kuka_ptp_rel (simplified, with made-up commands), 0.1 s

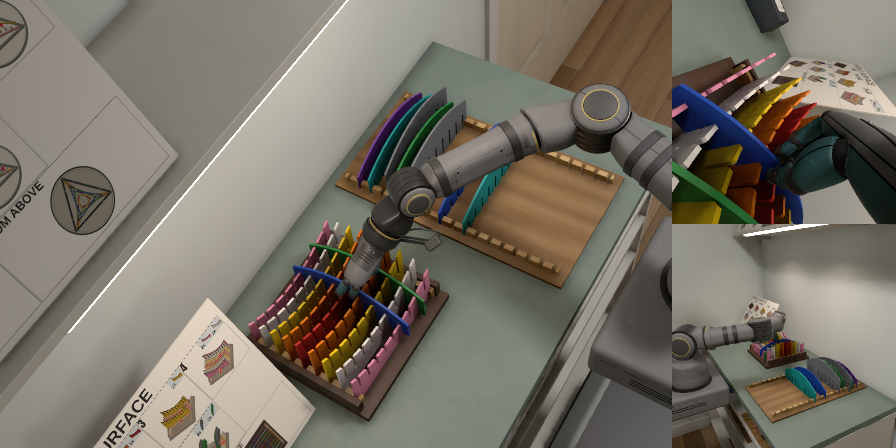R joints 27 83 81 84 -69 37 -44, 563 273 103, 33 9 -94, 5 99 11, 0, tips 12 32 104, 18 44 105, 3 45 105. Torso joints 580. Base. Camera 9 821 1453, 40 -39 -83, -82 -55 -14

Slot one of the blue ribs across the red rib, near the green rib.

PTP_REL {A1 -0.03, A2 0.04, A3 -0.08, A4 -0.03, A5 0.00, A6 -0.07, A7 -0.03}
GRIP(0.1)
